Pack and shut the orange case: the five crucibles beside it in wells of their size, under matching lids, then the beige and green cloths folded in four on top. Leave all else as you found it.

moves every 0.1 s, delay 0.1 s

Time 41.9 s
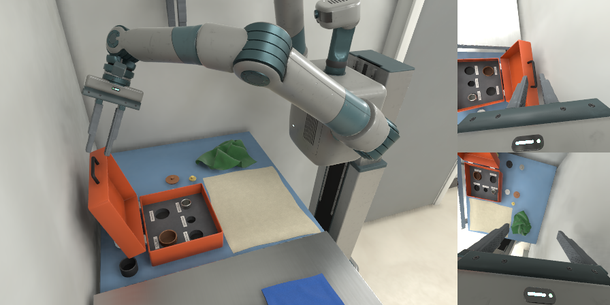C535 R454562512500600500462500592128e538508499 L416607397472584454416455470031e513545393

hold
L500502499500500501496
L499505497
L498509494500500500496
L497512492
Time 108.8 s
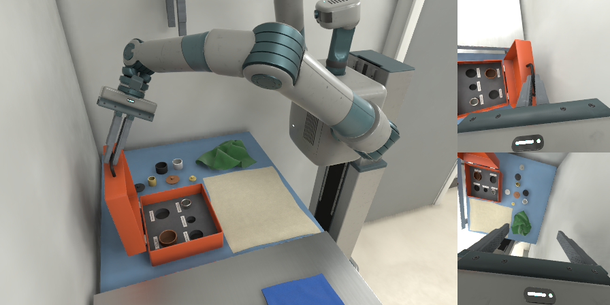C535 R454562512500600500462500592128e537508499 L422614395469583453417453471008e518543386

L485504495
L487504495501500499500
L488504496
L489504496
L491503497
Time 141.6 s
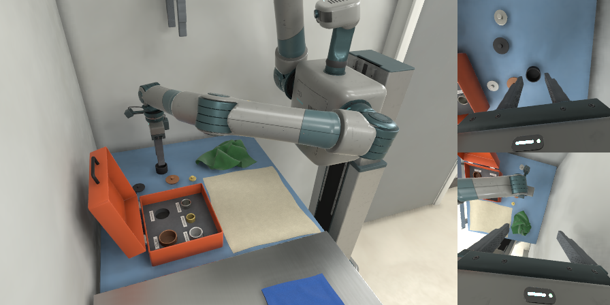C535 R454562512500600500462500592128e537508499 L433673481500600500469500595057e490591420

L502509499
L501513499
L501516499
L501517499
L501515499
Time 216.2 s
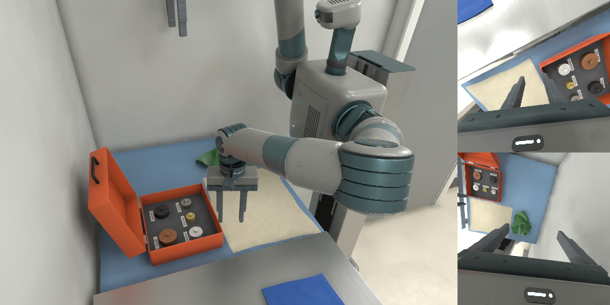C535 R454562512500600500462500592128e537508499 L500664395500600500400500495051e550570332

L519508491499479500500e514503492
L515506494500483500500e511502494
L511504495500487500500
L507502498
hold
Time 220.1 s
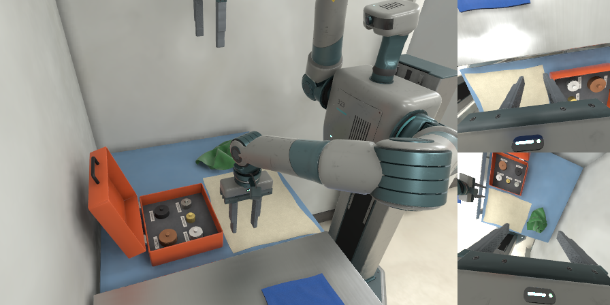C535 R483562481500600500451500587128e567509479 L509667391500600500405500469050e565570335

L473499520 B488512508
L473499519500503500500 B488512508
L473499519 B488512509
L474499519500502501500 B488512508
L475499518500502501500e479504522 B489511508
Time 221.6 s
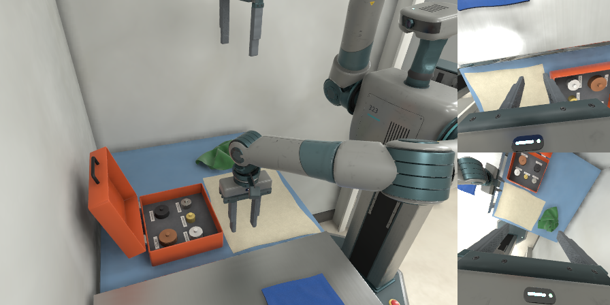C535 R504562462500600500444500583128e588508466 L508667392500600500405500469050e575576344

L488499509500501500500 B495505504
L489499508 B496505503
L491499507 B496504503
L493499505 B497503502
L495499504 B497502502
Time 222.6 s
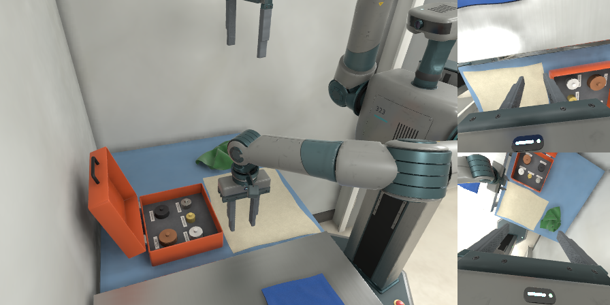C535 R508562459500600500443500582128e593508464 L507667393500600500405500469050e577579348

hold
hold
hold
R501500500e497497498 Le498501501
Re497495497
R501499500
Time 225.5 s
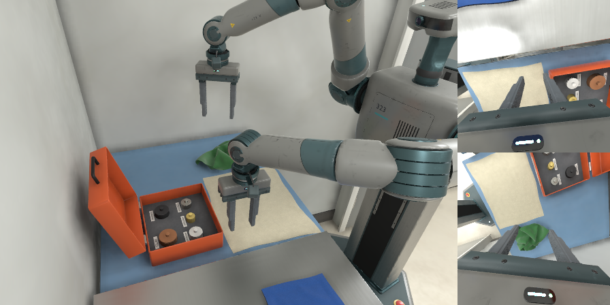C535 R488621469500600500401500514077e565519455 L507667393500600500405500470050e577578348

R491566499500477500500e461529491 L501503499
R491566500500477501486e462532490 L501506498500500500495
R491564500500478501500e463535487 L500510497
R492562499500480501497e465538485 L500512496500499500494
R494558499500485501500e468538485 L500514496
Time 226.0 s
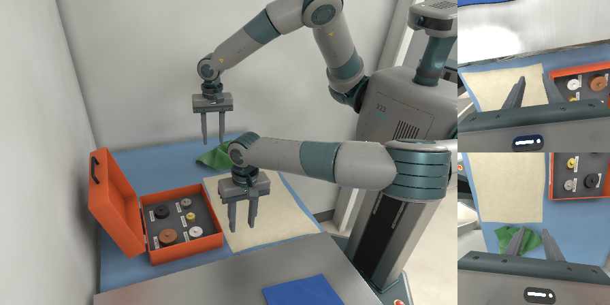C535 R484647468501600500401501483044e551529452 L507669393500600500405500470045e576579348

R496554499500490501500e472537486 L500514497
R497548500e475535488 L500512497
R499543500e479532489 L501508498
R500534500e483527491 L501504498
R500524500e487521493
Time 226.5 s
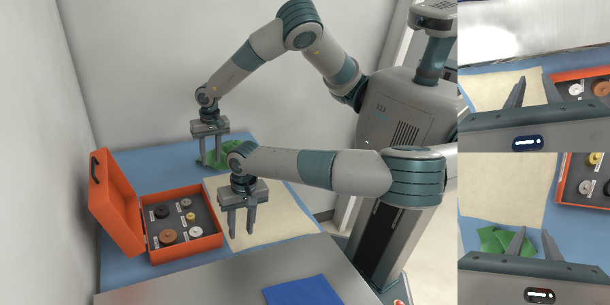C535 R482668468500600500405500469042e541542447 L507674391500600500405500469043e576582347

R501514500e492514495
hold
hold
hold
R501499500
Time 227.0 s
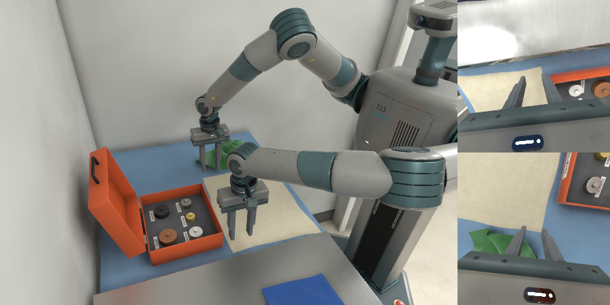C535 R482675468500600500405500469042e538547445 L507674391500600500405500469043e576582347

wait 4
R501498499 L502499500
hold
hold
R501499500
hold
hold
hold
R501500500e496503498 L501500500e498502502
Re495502497 Le497500502
Re493501496 Le496498502
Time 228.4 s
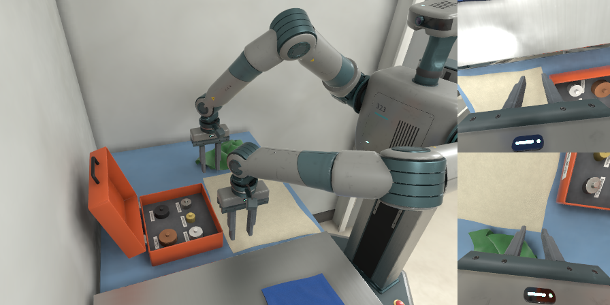C535 R482675468500600500405500469042e538547445 L507674391500600500405500469043e576582347

Re491500495 Le496496502
Re490499494 Le495495502
Re489498494 L502500500e495494502
Re489498493 Le495493502
Re488498493 Le495492503
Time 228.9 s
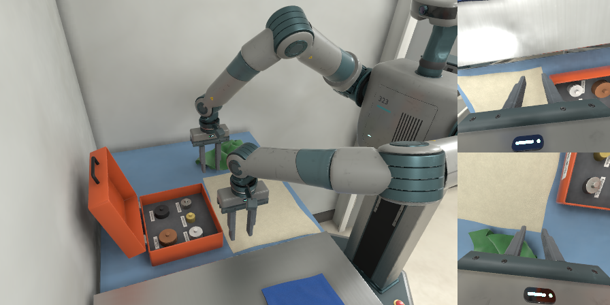C535 R482675468500600500405500469042e536545444 L507675391500600500405500469043e575579347

Re488497494 Le495492503
Re488497494 Le495493503
Re489498495 Le495494503
Re491499495 L501498501e496495503
R502498501e493500496 Le496496503
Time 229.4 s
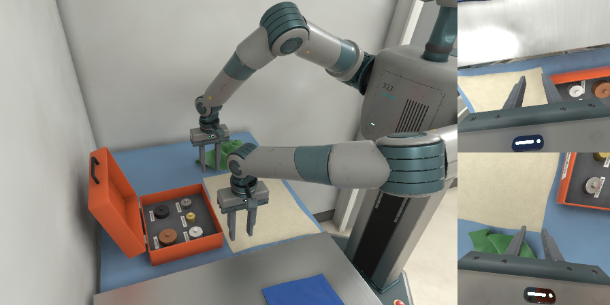C535 R481675468500600500405500469042e532543442 L507675391500600500405500469043e573575348

hold
hold
hold
hold
R501502500 L501502499
R501507500 L501507499
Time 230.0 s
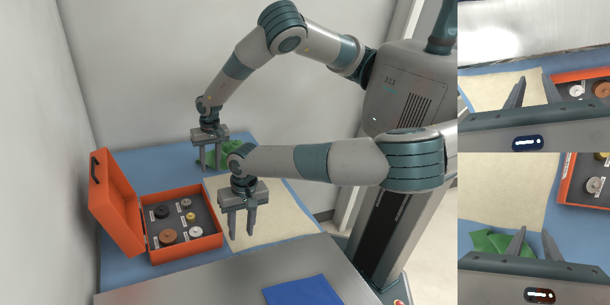C535 R482675468500600500405500469042e530542441 L507675391500600500405500469043e573573348

R501514501 L501514499
R500519501e492521496 L501519500
R500521502e491524496 L501521500
R500521501e492524496 L502521501
R501518501e494519497 L502518500
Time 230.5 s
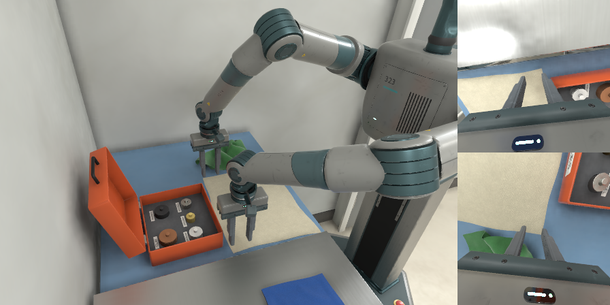C535 R481681468500600500405500469042e528546441 L507681391500600500405500469043e572577349

R501514501e495517498 L501514500
R501510501e497516496 L501510500
R501508500e499515494 L501507500
R501505500e502514491 L501505500
R501504500e502515491 L502504500
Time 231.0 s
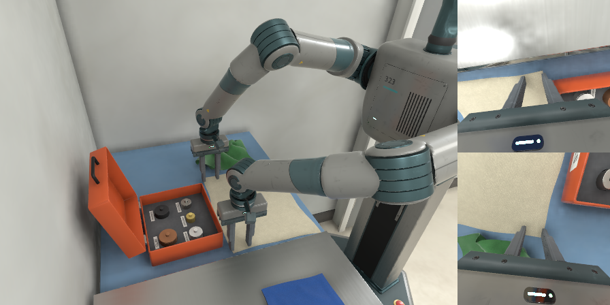C535 R481686468500600500405500469042e527552440 L507686391500600500405500469043e572581349

Re502513492
L502501500
L501500500499500500497
hold
hold
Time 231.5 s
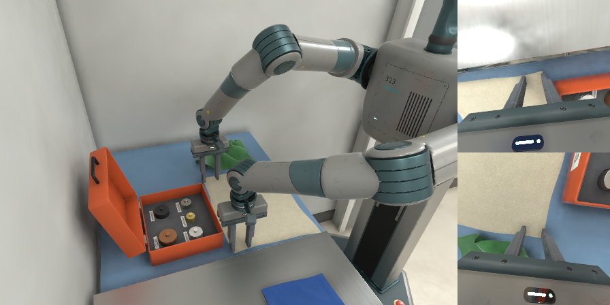C535 R481687468500600500405500469042e528554437 L507687391500600500405500469040e572581350

L501500500500500500500
hold
hold
R502501500500500500495 L502500501500500500497
R503501500500500500490 L503501501500500500492
R504501501 L504501501
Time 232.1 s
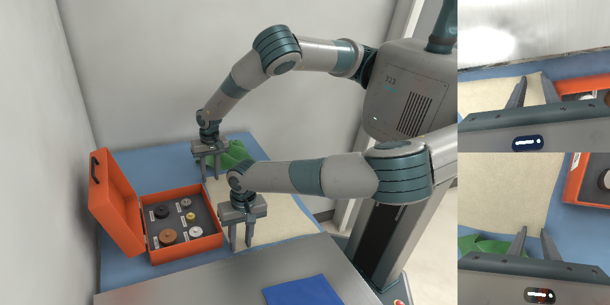C535 R481687468500600500405500469032e528555437 L507687391500600500405500469032e571581350

R505501501500500500497 L504501501500500500497
R506501501 L505501501
R505501501500500500496 L505501501500500500495
R505501501 L505501501
R505501502500499500496 L504501501500500500497
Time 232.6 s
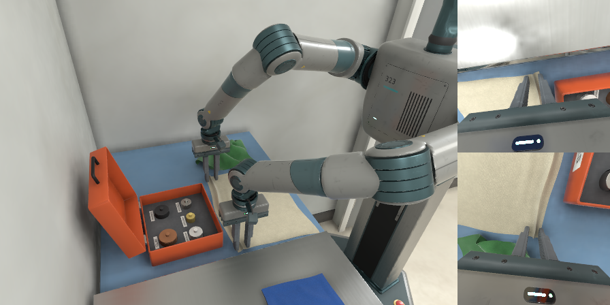C535 R482687469500600500405500469025e528554437 L508687391500600500405500469024e572581349

R506501502 L504501501
R505501502500500499496 L504501501500500500496
R505501501 L505501502
R505501501500500499496 L505501501500500500496
R505501501500500500500 L505501501
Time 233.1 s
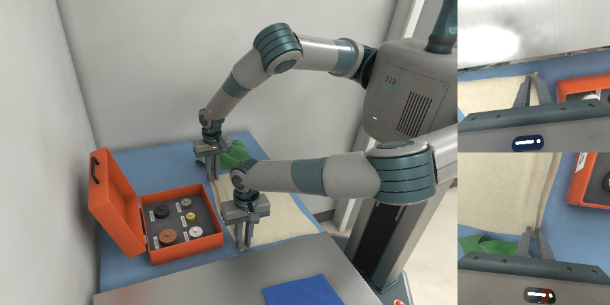C535 R483687469500600500405500469013e528554437 L509687392500600500405500469013e572581349

R506501502500500500494 L504501501500500500494
R506501502500500500494 L505501501500500500494
R507501502500500500495 L506501502500500500495
R506501502 L506501502
hold
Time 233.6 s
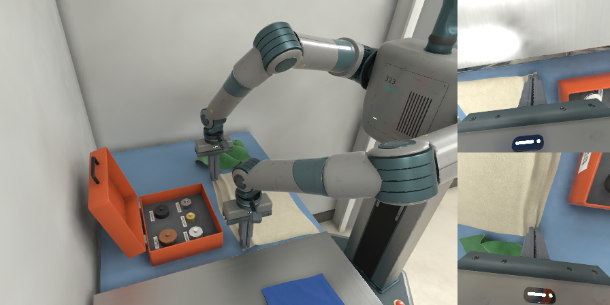C535 R485687470500600500405500468002e528553437 L511687392500600500405500469002e572580348

hold
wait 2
R503499501 L502499500
R503497501 L502496500
R504492501 L503492500
R505487501 L504487500
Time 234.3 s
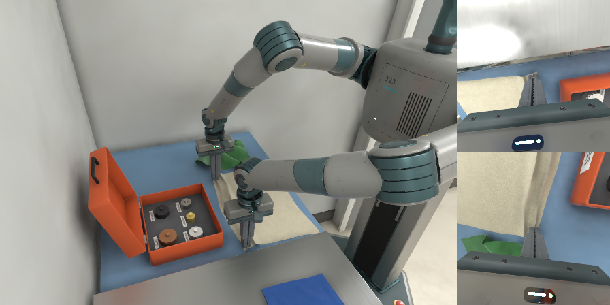C535 R486687470500600500405500469002e528553437 L511687392500600500405500469002e572580348

R507482502 L506482501
R510479503499500500500 L509479502
R513476503498500499500 L512476503
R516475504497500499500 L515475504
R519474505497500499500 L519474505
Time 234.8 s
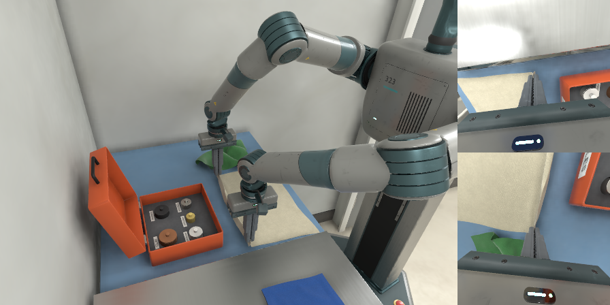C535 R489680470500600499405500469002e531547437 L514680393500600500405500469002e574575346

R521474506497500499500e506474509 L521473506
R523475506497500498500 L524474507
R525477506497500498500 L525476508
R528480507496500498500 L528480508e508479494
R530482507 L529482509e508481494
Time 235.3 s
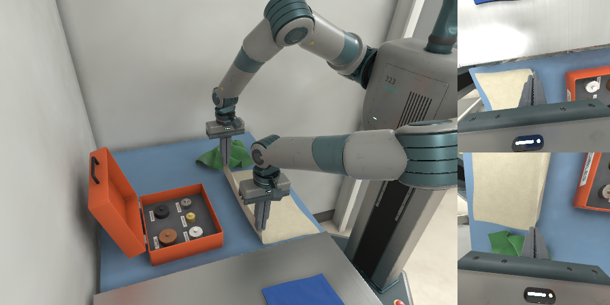C535 R496670473502600495405500469002e534537441 L522670395500600500405499469002e577566343

R530484507497500499500 L530485509
R529486507497500499500 L528486509
R524489506 L523489507
R518492504498500499500 L517491505
R511495503 L511494503
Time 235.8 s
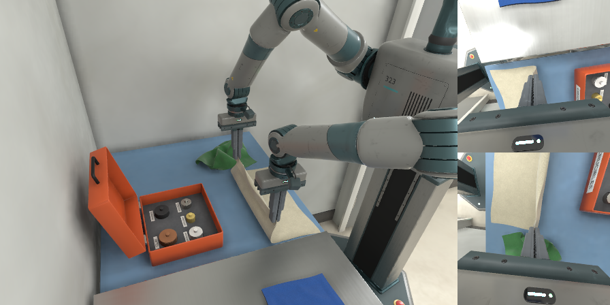C535 R507665475503600491405500469002e536528444 L532665398500600500405499469002e580559340

hold
hold
hold
R502499500
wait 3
R504500501 L504501501
R508502502499500500500e498505498 L508502502
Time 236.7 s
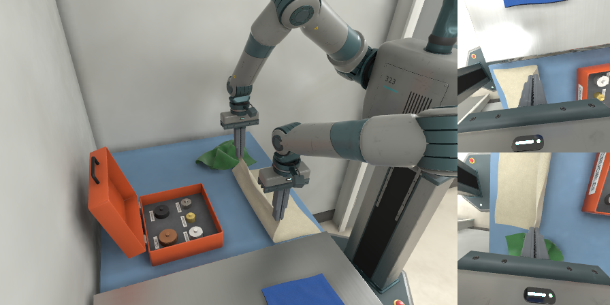C535 R509664475503599490405500469002e537527445 L534664399500600500405500469002e581558340

R516505504498500500500e496507498 L515504504
R522507506497500499500e494509499 L521506506
R527509507497500499500e493510500 L526508507
R530511507497500499500e491513501 L528509507
R530513507497500499500e490514499 L529510507
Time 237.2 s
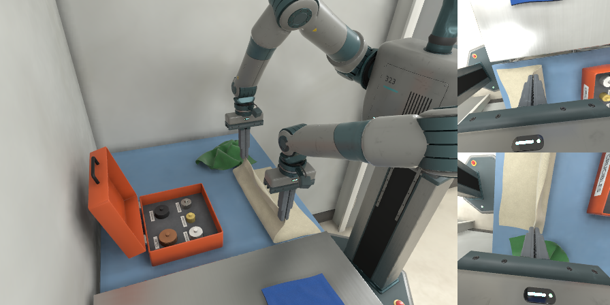C535 R514666477504599488405500469002e536528445 L539666400500600500405500469002e581558339

R529514506e490517498 L529511507
R527515507498500499500e490520496 L527513507
R525516506 L526514507
R523517506 L524515506
R522517506499500500500 L523515506
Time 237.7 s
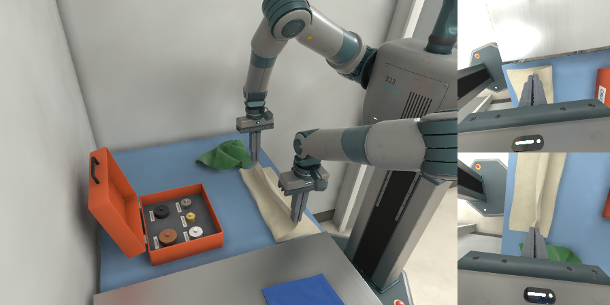C535 R524672479505599485405500469002e532535444 L549671403500600500405500469002e582559338

R520516505 L521515505
R518515505499500500500 L520515505e497509501
R515514504 L518514505
R513513503 L516513504
R511512503e496521492 L513512504
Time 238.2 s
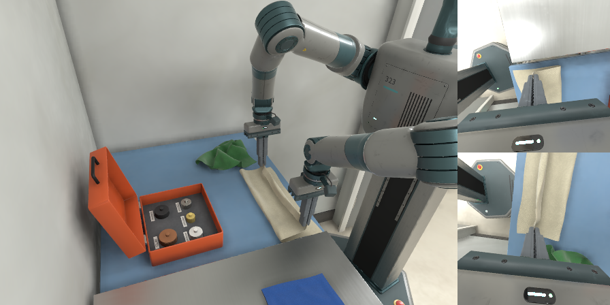C535 R532678481506598483405500469002e528543442 L557677405500600500405500469002e581562338

R509511502 L511511503
R508509502 L510511503
R506506502 L509510502
L508508502
R503501501 L506506502
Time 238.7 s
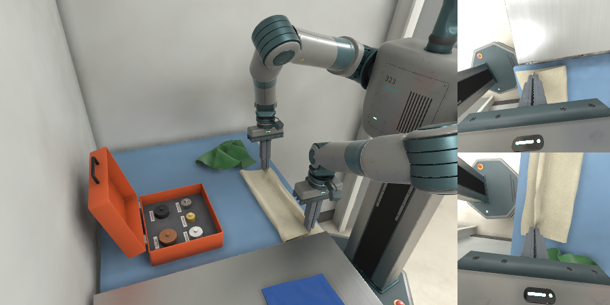C535 R535683482506598483405500469002e527550440 L561681406500600500405500469002e580566339

hold
hold
hold
hold
R501499500500500500510 L501499500500500500510
R501499500500500500508 L501499500500500500508
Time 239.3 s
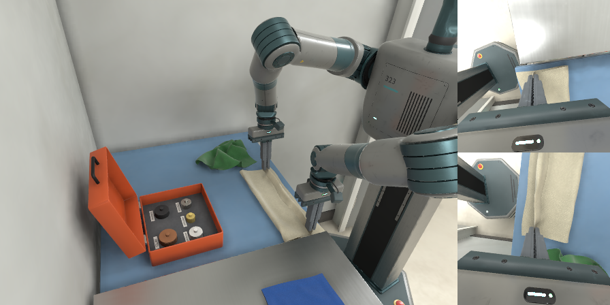C535 R535683482506598483405500469002e527551440 L562683406500600500405500469002e579567339

hold
hold
hold
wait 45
R501499501500500500511 L501499500500500500511
hold
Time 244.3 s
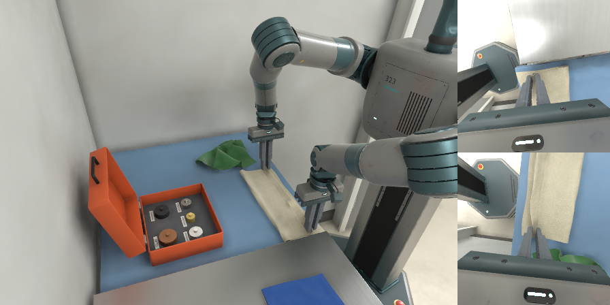C535 R535683482506598483405500469010e527551440 L562683406500600500405500469010e579567339

hold
R501500500
R501500500500500500511 L501500500500500500511
hold
hold
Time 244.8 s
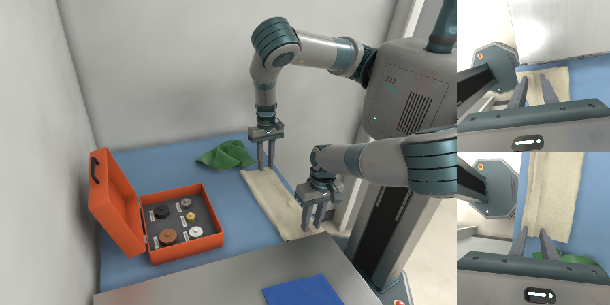C535 R535683482506598483405500469032e527551440 L562683406500600500405500469032e579567339

hold
L501499501
hold
R501497500 L502497501
R501494501 L502494501
R501488501 L502488501
R501481501 L502481501
R501476501 L503476501
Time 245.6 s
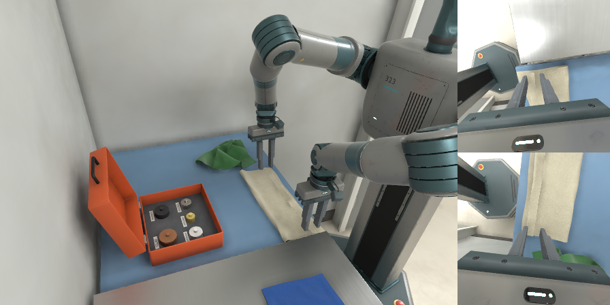C535 R535681482506598483405500469032e527550440 L562681406500600500405500469032e580566339

R501473501 L504473501e506478499
R501474501 L503474501
R501477501 L503477501
R501483501e507481505 L502483500
R501490501e504488504 L502490500
